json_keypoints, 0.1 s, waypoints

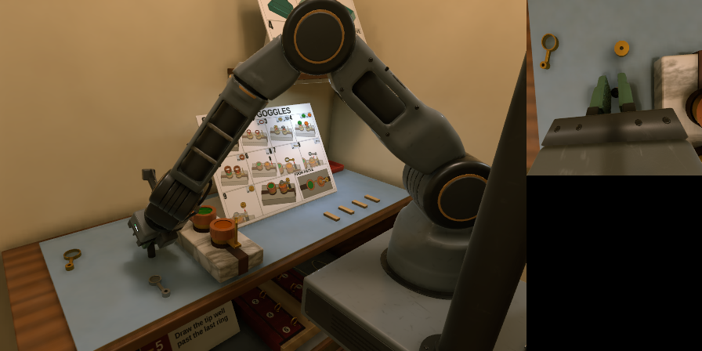R 492 342 905, 66 7 -75, 11 -99 -1, 14. Base. Camera -129 553 1291, 71 -60 -36, -64 -77 3
{"arm": {"points": [413.1, 333.4, 995.0, 490.5, 359.5, 905.5, 494.2, 325.3, 905.3]}, "base": [0.0, 0.0, 0.000]}

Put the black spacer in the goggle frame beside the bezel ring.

{"arm": {"points": [413.1, 333.5, 1004.9, 490.8, 356.8, 915.4, 493.9, 328.3, 915.2]}, "base": [0.1, 0.0, -0.001]}
